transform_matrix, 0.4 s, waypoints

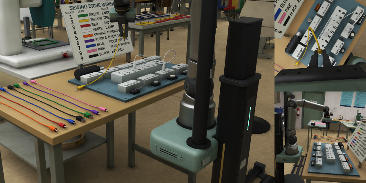R 443 12 246, 21 -30 -93, -81 -58 0, 13. Base. Camera -643 1134 539, 63 -70 -34, -74 -67 1
matrix: 0.543 -0.814 0.206 0.443 -0.758 -0.580 -0.296 0.012 0.361 0.004 -0.933 0.246; gripper: 0.013
base: 0.000 0.000 0.000

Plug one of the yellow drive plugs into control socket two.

matrix: 0.405 -0.868 0.287 0.465 -0.707 -0.497 -0.503 -0.011 0.580 0.001 -0.815 0.136; gripper: 0.000
